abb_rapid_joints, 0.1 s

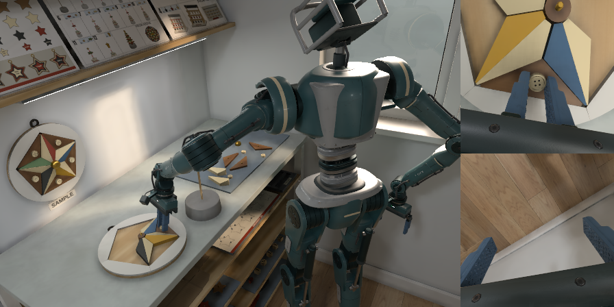R joints -44 38 -21 91 -163 36 -81, 39 -334 630, 0 2 -100, 95 33 1, 110. L joints 92 125 -127 105 63 -59 -77, 98 625 894, -8 21 -97, 93 38 0, 20. Torso joints 507. Base. Camera -920 635 1700, 85 -23 -48, -30 -95 -8
T_ROB_R: MoveAbsJ [-43.6,37.9,-21.4,90.6,-163.0,36.3,-80.8], vmax, fine, tool0;
T_ROB_R: g_MoveTo 110.0;
T_ROB_L: MoveAbsJ [92.0,125.4,-126.6,104.6,63.4,-58.7,-76.6], vmax, fine, tool0;
T_ROB_L: g_MoveTo 20.4;
Set_torso [507.1];
Set_base [0.0,0.0,0.0];

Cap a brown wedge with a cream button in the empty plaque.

T_ROB_R: MoveAbsJ [-43.7,37.9,-21.4,90.7,-163.0,36.4,-80.8], vmax, fine, tool0;
T_ROB_L: MoveAbsJ [92.0,125.8,-126.7,104.6,63.6,-58.2,-76.9], vmax, fine, tool0;
T_ROB_L: g_MoveTo 35.4;
